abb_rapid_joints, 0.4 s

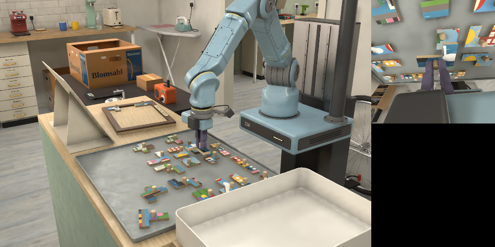R joints -29 41 -10 96 -5 52 -6, 565 207 941, 0 0 -100, 12 -99 0, 10. Torso joints 542. Base. Camera 1134 1109 1417, -46 -81 -36, -86 50 -2
MoveAbsJ [-29.1,40.6,-10.1,95.5,-4.7,52.0,-5.8], vmax, fine, tool0;
g_MoveTo 10.5;
Set_torso [541.8];
Set_base [0.0,0.0,0.0];

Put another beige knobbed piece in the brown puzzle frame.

MoveAbsJ [-18.2,35.1,-9.8,106.5,-3.8,45.7,-14.2], vmax, fine, tool0;
g_MoveTo 0.0;
Set_base [0.0,-0.1,0.0];
